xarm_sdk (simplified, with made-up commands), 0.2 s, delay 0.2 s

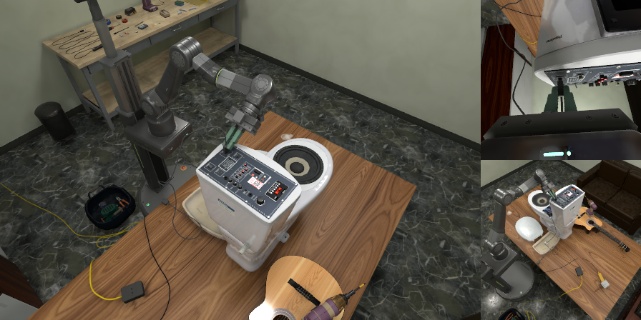R 658 -217 658, -11 -82 -56, 99 -13 0, 10. Camera 1033 -745 1351, -34 55 -77, 85 53 1
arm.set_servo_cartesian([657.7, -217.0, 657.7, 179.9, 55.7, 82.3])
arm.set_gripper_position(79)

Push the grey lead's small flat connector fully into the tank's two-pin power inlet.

arm.set_servo_cartesian([658.2, -217.5, 653.1, 180.3, 55.4, 82.5])
arm.set_gripper_position(0)
